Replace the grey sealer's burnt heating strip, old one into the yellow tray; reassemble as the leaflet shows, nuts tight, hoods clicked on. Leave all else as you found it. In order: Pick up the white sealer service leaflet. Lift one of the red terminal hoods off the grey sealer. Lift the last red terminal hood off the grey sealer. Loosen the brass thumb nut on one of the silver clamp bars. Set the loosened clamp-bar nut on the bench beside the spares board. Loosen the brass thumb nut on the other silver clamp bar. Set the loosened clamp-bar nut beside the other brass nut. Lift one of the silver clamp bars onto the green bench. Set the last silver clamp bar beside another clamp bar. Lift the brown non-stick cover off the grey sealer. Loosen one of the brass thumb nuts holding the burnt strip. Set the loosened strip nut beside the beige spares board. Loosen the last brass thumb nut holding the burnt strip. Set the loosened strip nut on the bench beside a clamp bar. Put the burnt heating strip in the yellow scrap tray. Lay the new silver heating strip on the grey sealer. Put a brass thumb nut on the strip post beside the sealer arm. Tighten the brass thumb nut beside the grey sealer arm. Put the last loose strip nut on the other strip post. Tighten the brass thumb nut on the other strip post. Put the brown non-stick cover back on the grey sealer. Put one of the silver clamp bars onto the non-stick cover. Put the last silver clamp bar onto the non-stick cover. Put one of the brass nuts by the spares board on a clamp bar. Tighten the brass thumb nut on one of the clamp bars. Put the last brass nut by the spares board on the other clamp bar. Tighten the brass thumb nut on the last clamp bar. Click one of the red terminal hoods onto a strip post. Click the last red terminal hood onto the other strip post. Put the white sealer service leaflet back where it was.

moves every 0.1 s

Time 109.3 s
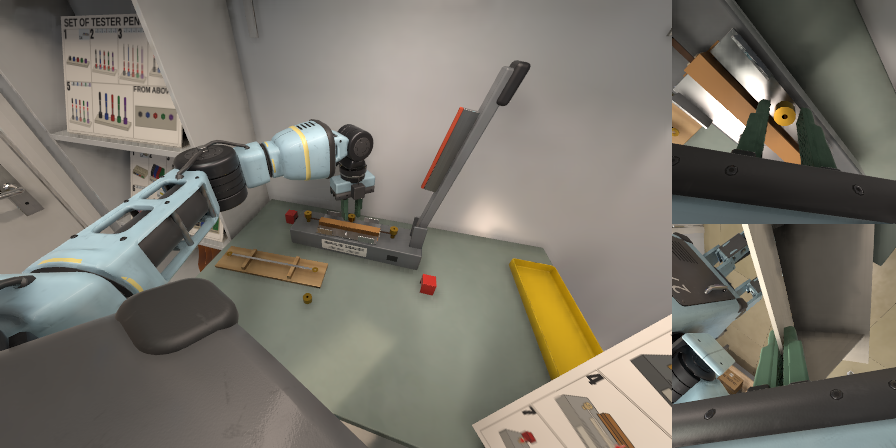C539 R599551233453587484582550528003e623520167 L510601384500600500596500527028e446545342 E537539

L500500500501555500500e499498500
L499500500501551500500
L500500500501544500500
L500500500501527500500
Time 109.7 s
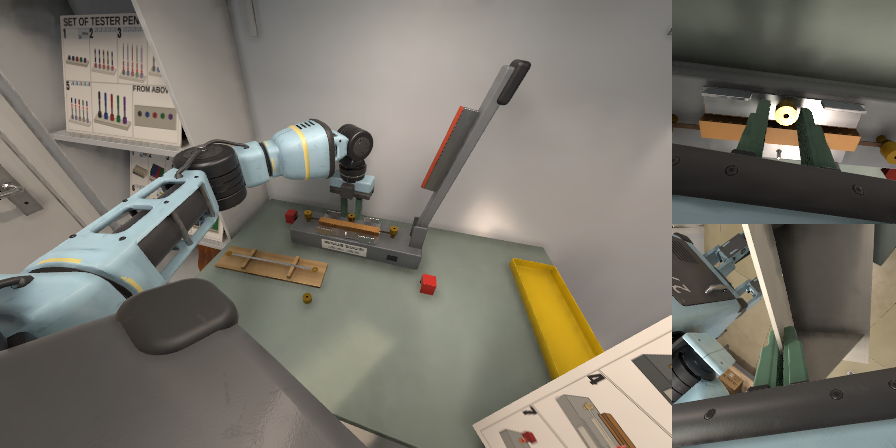C539 R599551233453587484582550528003e622520167 L510600384500600500589500454028e446545342 E537539

hold
L500500500500501500500
L500500500500500500471
hold
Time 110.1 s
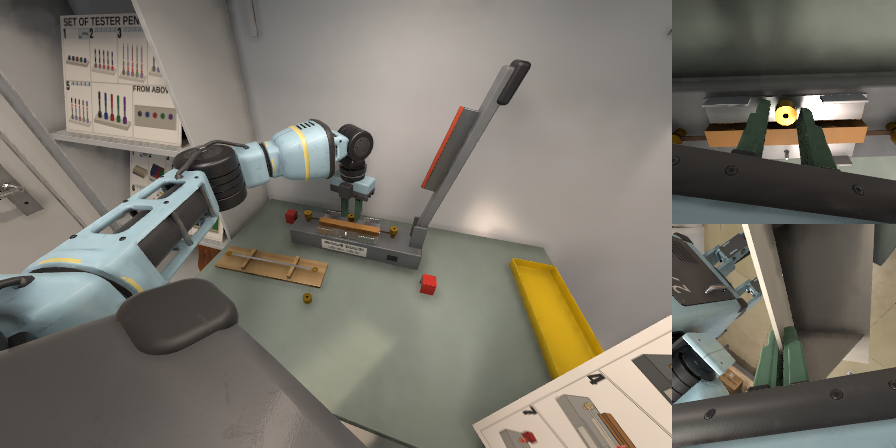C539 R599551233453587484582550528003e622520167 L510601384500600500585500447024e446545342 E537539

hold
hold
L499500501500496500500
L499500501499481500500
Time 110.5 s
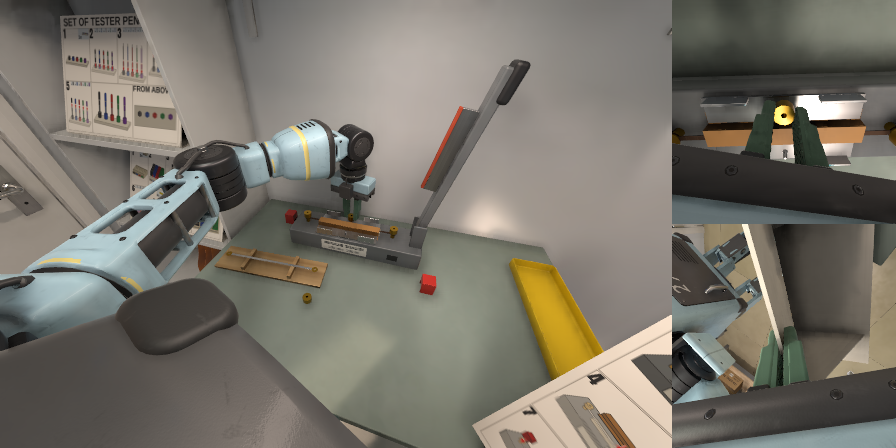C539 R599551233453587484582550528003e622520167 L510601384500600500586500448019e446545342 E537539

L498500501499464500500e500498500
L498500501499452500500
L498500501499446500500
L498499501499444500500e499499500
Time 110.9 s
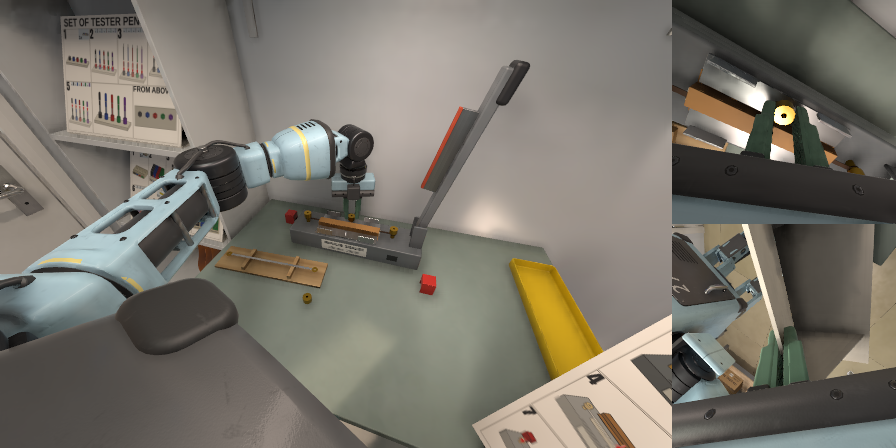C539 R599551233453587484582550528003e622520167 L510601384500600500599500510019e446545342 E537539

L499499501499444500500
L499499501499444500500
L499499501499444500500e499499499
L498499501499444500500
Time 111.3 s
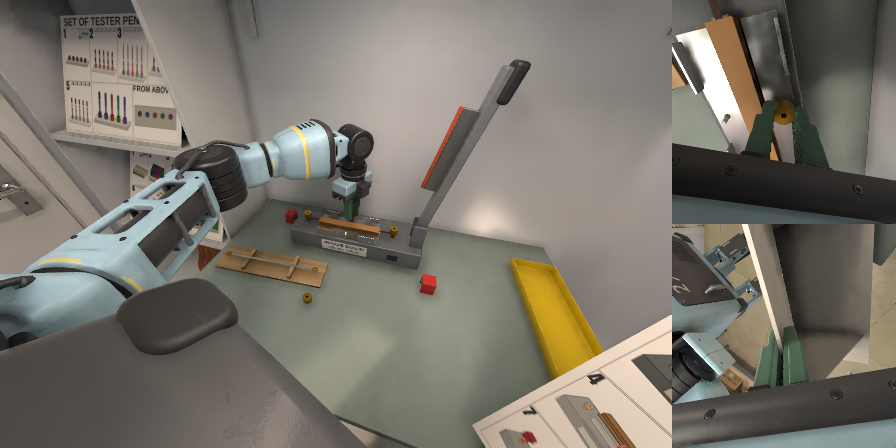C539 R599551233453587484582550528003e622520167 L510601384500600500560500580019e446545342 E537539

L498499501499444500500
L499499501499444500500e499498500
L499499501499443500500
L499499501499443500500
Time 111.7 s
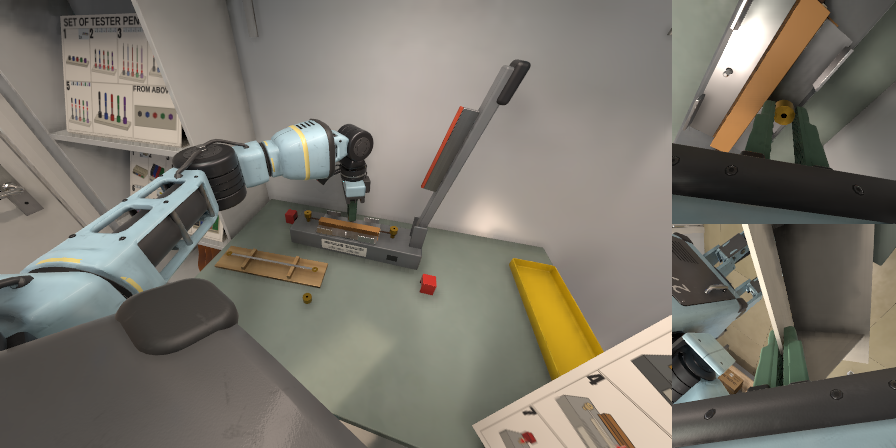C539 R599551233453587484582550528003e622520167 L510600384500600500481500598019e446545342 E537539

L499499501499444500500
L499499501498444500500e500498499
L499498501498444500500
L499498501499444500500
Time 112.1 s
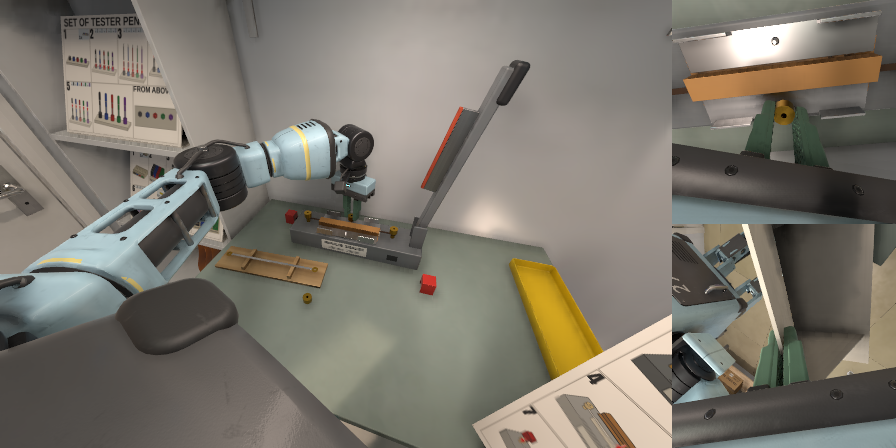C539 R599551233453587484582550528003e622520167 L510601384500600500415500552019e446545342 E537539

L499498501499444500500
L498498501499444499500e499498501
L498498501500444499500
L498498501500443500500
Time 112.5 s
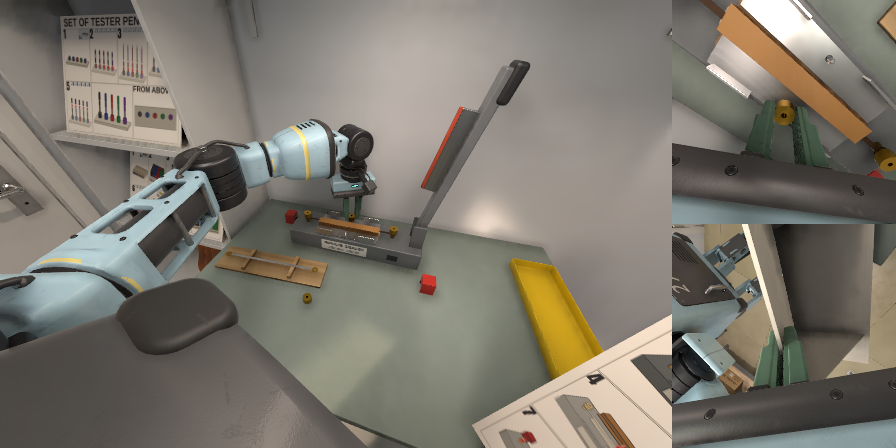C539 R599551233453587484582550528003e622520167 L510601384500600500404500473019e446545342 E537539

L499498501499444500500e500498500
L499498501499444500500
L498498501499445500500
L498498501499448500500
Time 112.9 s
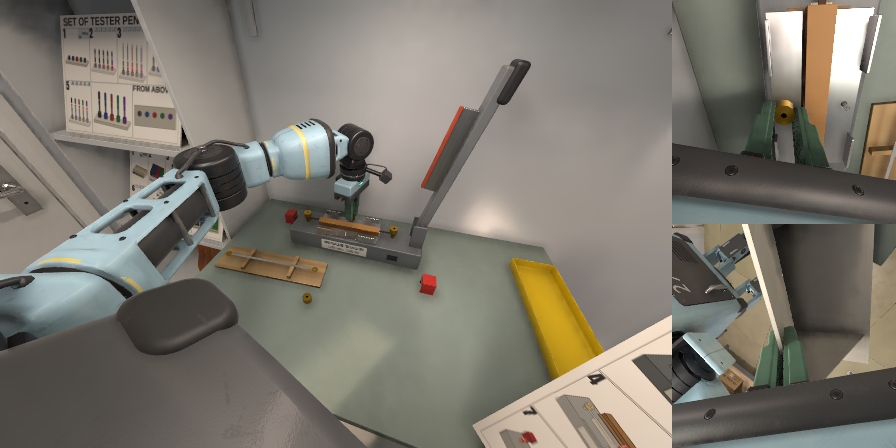C539 R599551233453587484582550528003e622520167 L510600384500600500455500411019e446545342 E537539

L498498501499454500500e500497500
L498498501500472500500
hold
hold
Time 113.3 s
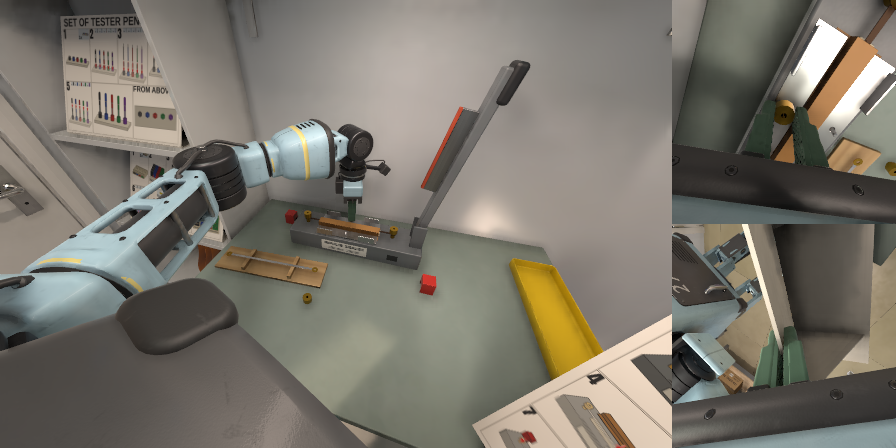C539 R599551233453587484582550528003e622520167 L510601384500600500496500400019e446545342 E537539

hold
L498498501500499500510
hold
hold
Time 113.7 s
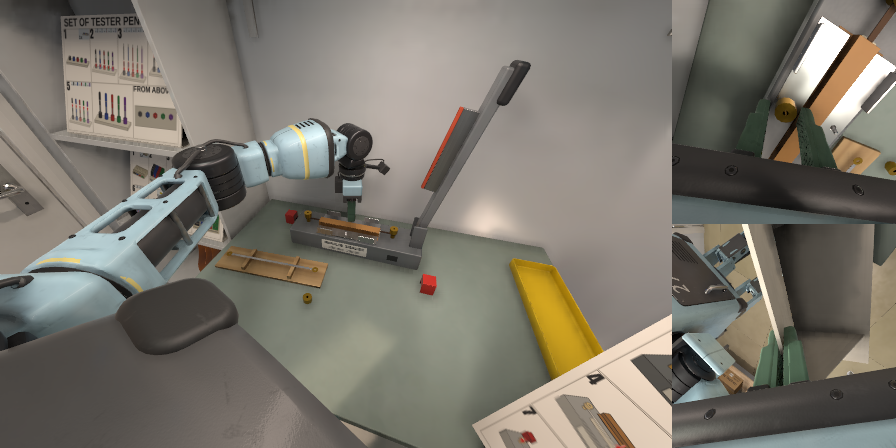C539 R599551233453587484582550528003e623520167 L510600384501600500497500400029e446545342 E537539

L500499500
L501500500500503501500
L501500500500519500500
L500500500501537500500
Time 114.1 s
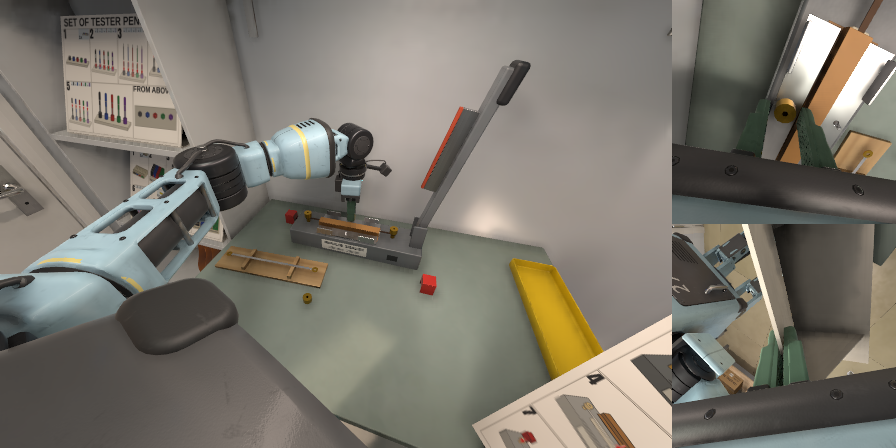C539 R599551233453587484582550528003e622520167 L510600384500600500478500403029e446545342 E537539

L499500500501548500500
L500500500501553500500e500499500
L500500500501554500500
L500500500501555500500
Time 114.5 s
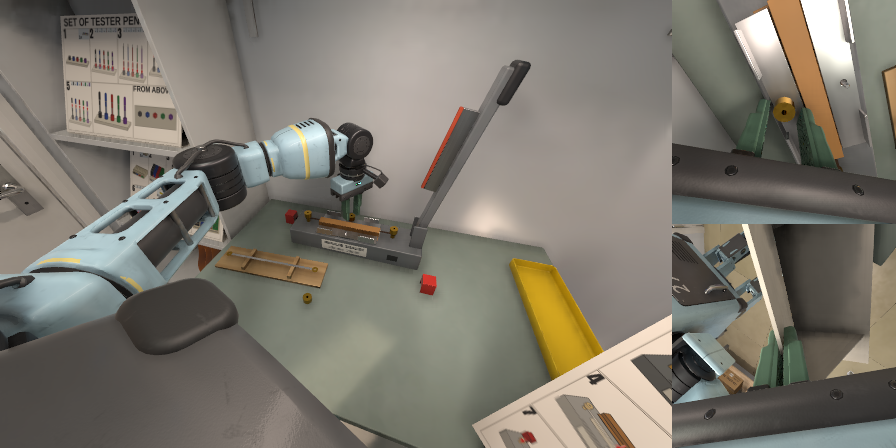C539 R599551233453587484582550528003e622520167 L510600384500600500415500447029e446545342 E537539

L500501500501555500500e500499500
L500501500501556500500
L500500500501556500500
L500500500501555501500
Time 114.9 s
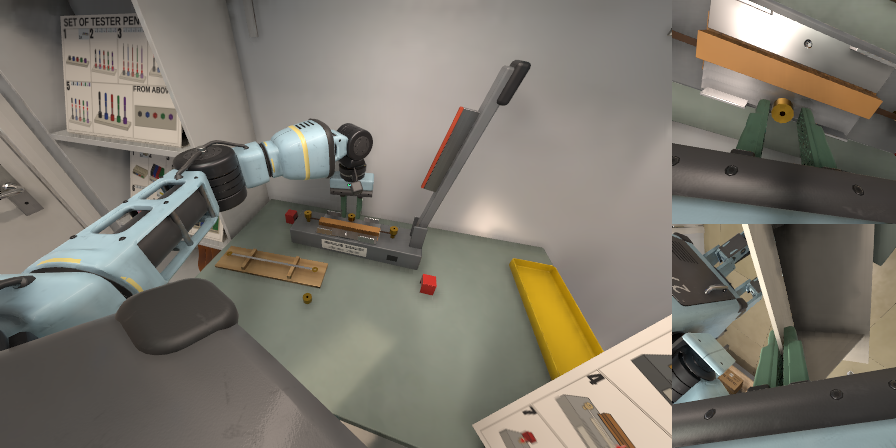C539 R599551233453587484582550528003e622520167 L510600384500600500404500528029e446545342 E537539

L500500500501555501500e502497500
L500500499501555500500
L499500500501555500500
L499500500501555500500
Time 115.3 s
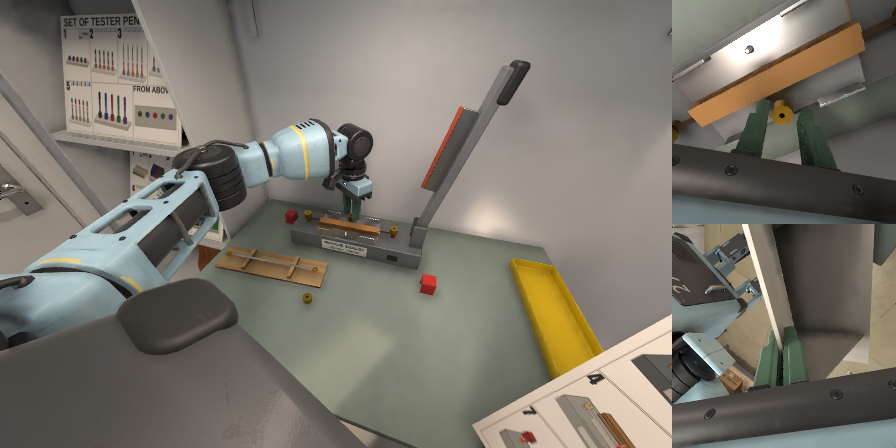C539 R599551233453587484582550528003e623520167 L510600384500600500455500589029e446545342 E537539

L500500500501555500500e502498501
L500501500501555500500
L500500500501555500500
L500500500501555500500
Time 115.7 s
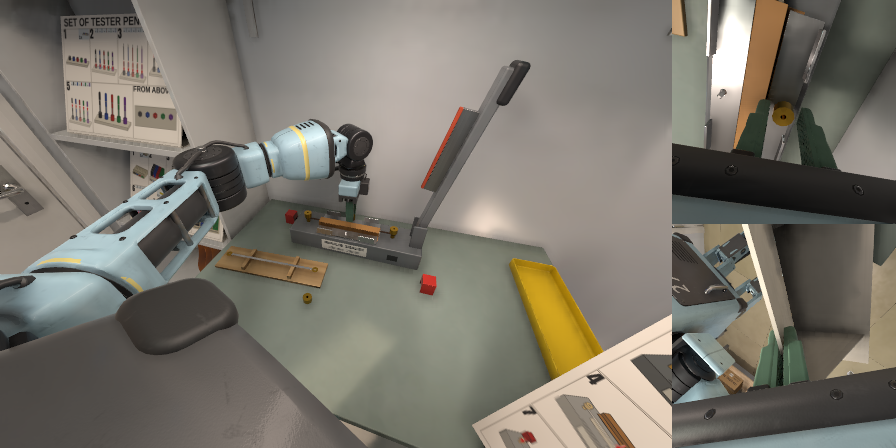C539 R599551233453587484582550528003e623520167 L510600384500600500535500594029e446545342 E537539

L500500500501555500500e500498500
L500501500501555500500
L500500500501556500500
L500500500501556500500e500499500
